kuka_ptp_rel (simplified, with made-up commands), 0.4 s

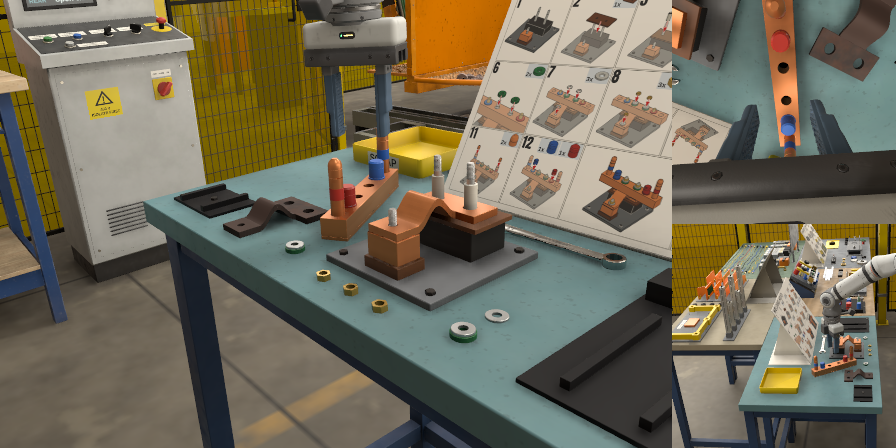R joints 17 32 94 -1 53 -58, 602 -171 958, 1 -1 -100, -66 75 -1, 47. Torso joints 480. Base. Camera 253 -817 1120, 40 84 -36, 89 -45 -6

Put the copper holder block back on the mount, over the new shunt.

PTP_REL {A1 0.10, A2 5.37, A3 3.01, A4 0.57, A5 -8.53, A6 -0.46}
GRIP(41.9)
